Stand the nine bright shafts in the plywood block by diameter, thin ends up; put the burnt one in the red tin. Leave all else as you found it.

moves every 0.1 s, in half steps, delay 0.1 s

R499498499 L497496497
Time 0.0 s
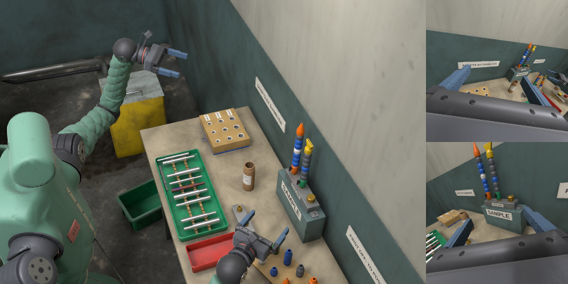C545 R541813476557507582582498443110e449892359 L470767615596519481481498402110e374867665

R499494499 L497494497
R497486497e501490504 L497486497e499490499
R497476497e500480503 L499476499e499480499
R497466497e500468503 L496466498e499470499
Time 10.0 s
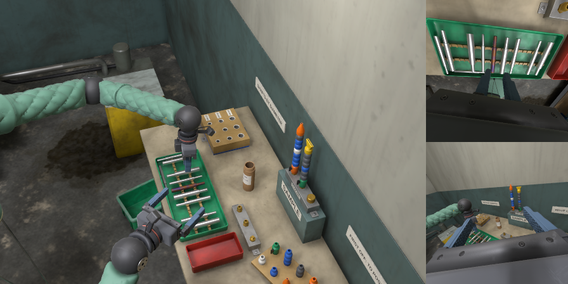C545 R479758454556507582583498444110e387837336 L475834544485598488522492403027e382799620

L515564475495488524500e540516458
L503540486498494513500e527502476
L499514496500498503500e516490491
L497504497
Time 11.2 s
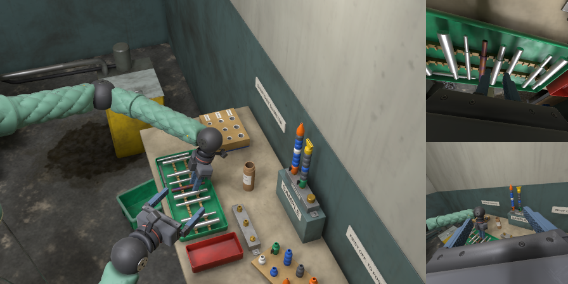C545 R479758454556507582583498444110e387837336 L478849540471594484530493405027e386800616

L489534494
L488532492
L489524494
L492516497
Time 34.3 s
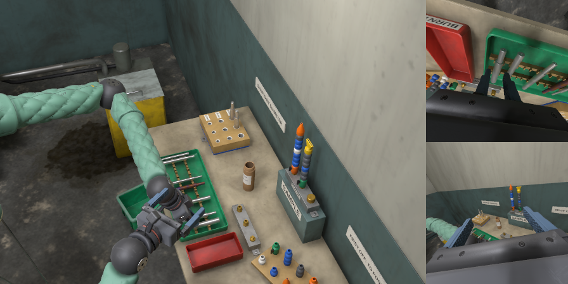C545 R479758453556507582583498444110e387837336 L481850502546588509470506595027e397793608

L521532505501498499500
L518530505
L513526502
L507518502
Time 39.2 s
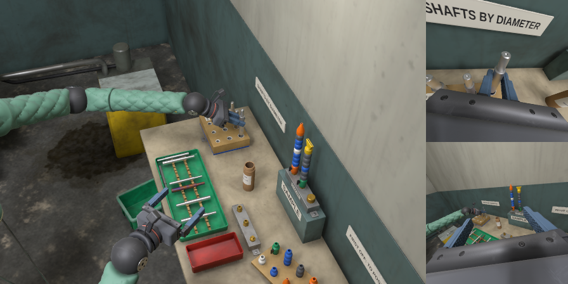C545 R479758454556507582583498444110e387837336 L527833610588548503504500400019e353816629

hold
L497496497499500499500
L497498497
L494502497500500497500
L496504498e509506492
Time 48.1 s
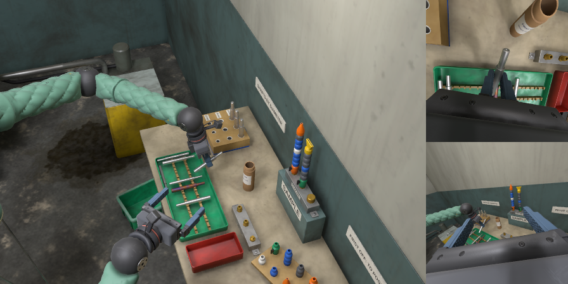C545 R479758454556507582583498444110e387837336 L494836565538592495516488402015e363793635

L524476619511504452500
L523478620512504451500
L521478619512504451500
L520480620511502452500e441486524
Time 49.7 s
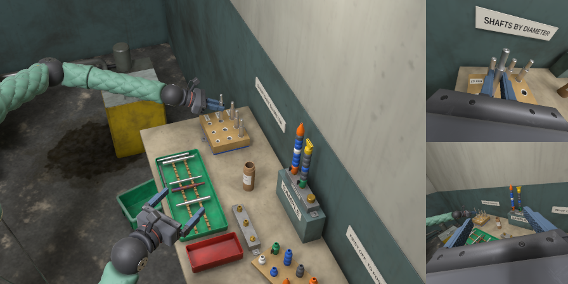C545 R479758454556507582583498444110e387837336 L507832633594533504504500400015e330795646

hold
hold
L494498497500500497500
L494502497e506526489
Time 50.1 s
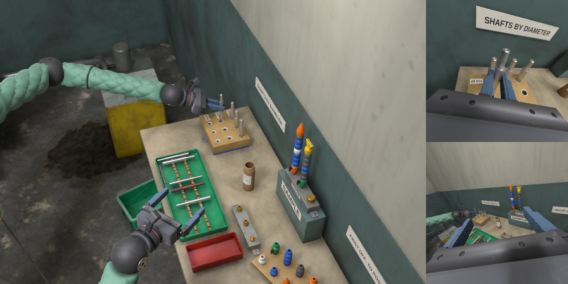C545 R479758454556507582583498444110e387837336 L507832633594533504504500400015e330795646

L496504498e508530488
L496506498e510528488
L497506497e510524488
L497506497e510524488
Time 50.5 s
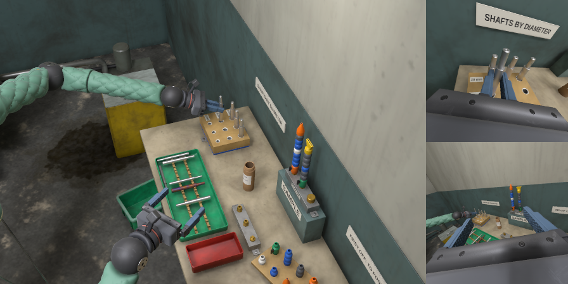C545 R479758454556507582583498444110e387837336 L507835633595532503504500400015e329801644

L497506497e510524488
L497506497e510524488
L499506499e510524488
L496508498e510524488
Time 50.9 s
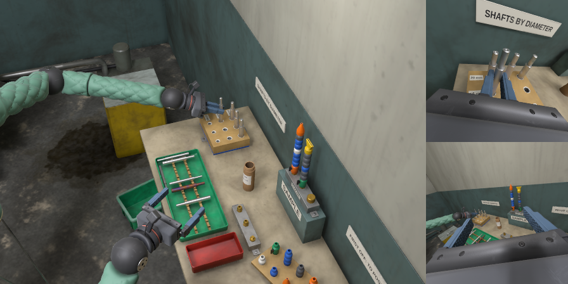C545 R479758454556507582583498444110e387837336 L507837633595532503504500400015e329804643

L496506498e512524486
L497506497e512522486
L497508497e512524486
L497506500e512522486
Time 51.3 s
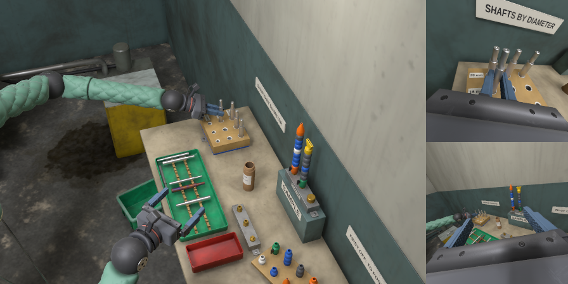C545 R479758454556507582583498444110e387837336 L506840633595532503504500400015e328809641

L497506500e512522486
L497506497e512522486
L497508497e512518489
L497506500e512510492
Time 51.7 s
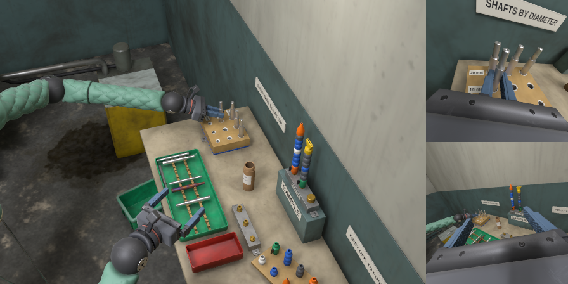C545 R479758454556507582583498444110e387837336 L507842633595532503504500400015e328812639

L496506498
L496506498
L499504499
L499500499501500501513
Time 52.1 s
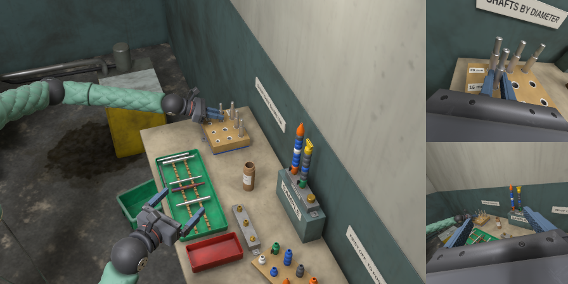C545 R479758454556507582583498444110e387837336 L506845633595532503504500400015e328814638

hold
L496498498
hold
hold
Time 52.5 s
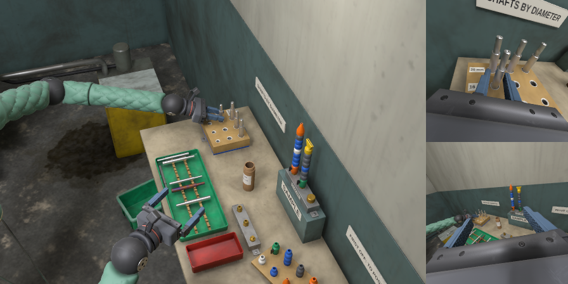C545 R479758454556507582583498444110e387837336 L506845633594533503504500400028e328814639

hold
L486492497
L469486493e482512498
L446476479504504499500e459508502
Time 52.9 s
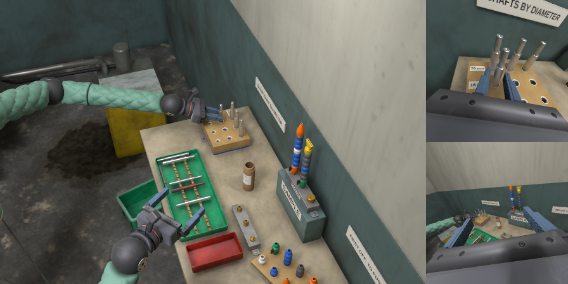C545 R479758454556507582583498444110e387837336 L503844632594533504504500400028e325815639

L428472463514512501495e447490513
L432474443530524503500
L444480424545538505500e482414543
L456486413552544507500
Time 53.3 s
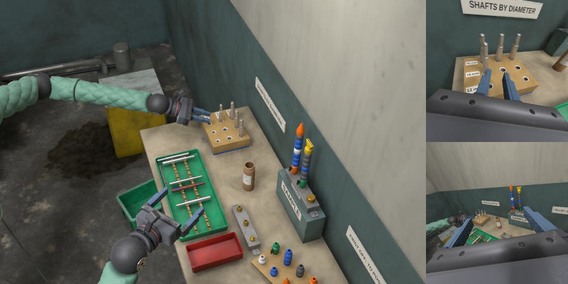C545 R479758454556507582583498444110e387837336 L490839620594535494486522403023e314805645

L465490411553546508500
L467492414553546508500e530408527
L469494415553546508500e528444513
L470498411553548508500e535462506
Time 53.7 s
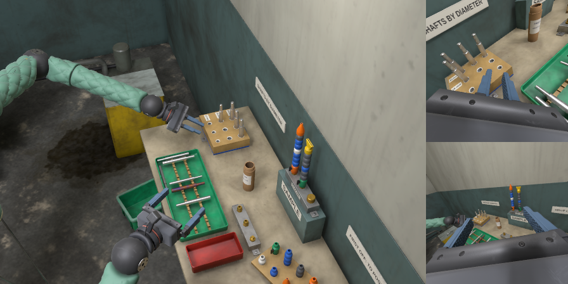C545 R479758454556507582583498444110e387837336 L484839604588544481458551425023e317788651

L474496410553548508500
L476498411553546508500
L479496411553546508500
L480498410555548507500
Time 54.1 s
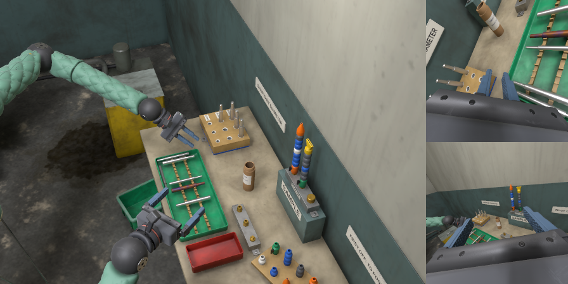C545 R479758454556507582583498444110e387837336 L478839582575561473434571476023e325782651

L483500413553546508500
L483502413553546508500
L484502414555546507500
L487502417555546507500
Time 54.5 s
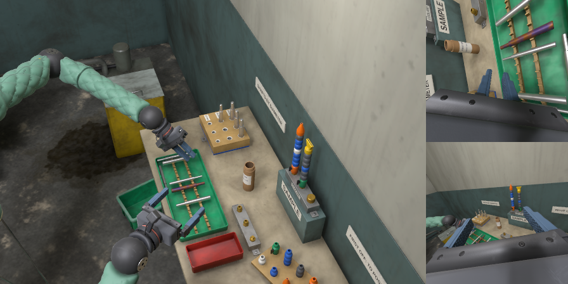C545 R479758454556507582583498444110e387837336 L475840563562575477431566530023e337788647

L488502419552544507500
L487504417553546508500
L488506416553546508500
L492508420552544507500
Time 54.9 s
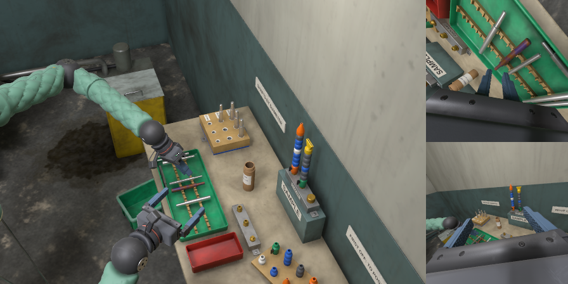C545 R479758454556507582583498444110e387837336 L473842546551585490446541574023e354795639

L492510420552542507500e597518444
L498516429541534506500e589508446
L500522438528524504500e570512452
L499520463515512502500
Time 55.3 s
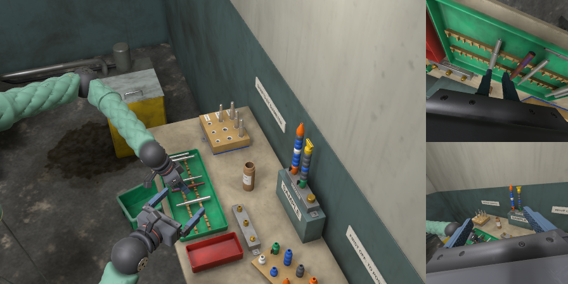C545 R479758454556507582583498444110e387837336 L472846530547588505468512594023e371798628

L499512487506504500500
L499506499
L499502499500500500500
hold
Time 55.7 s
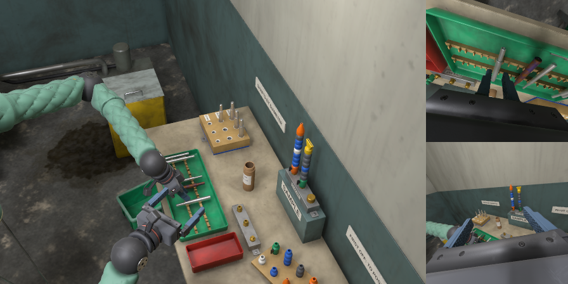C545 R479758454556507582583498444110e387837336 L473848529547588506470509595023e373799627

hold
hold
hold
L503506500
L508518500
